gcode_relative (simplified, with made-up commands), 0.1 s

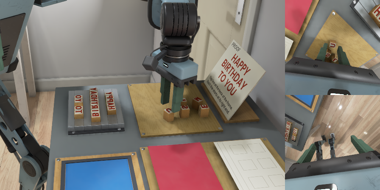R 387 -192 194, 0 0 -100, 0 -100 0, 110. L 601 166 48, 0 0 -100, -94 34 0, 32. Base. Camera 963 -470 493, -50 71 -51, 81 59 4

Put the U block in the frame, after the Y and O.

T2 G91 G1 X-0.2 Y-0.2 Z-5.8
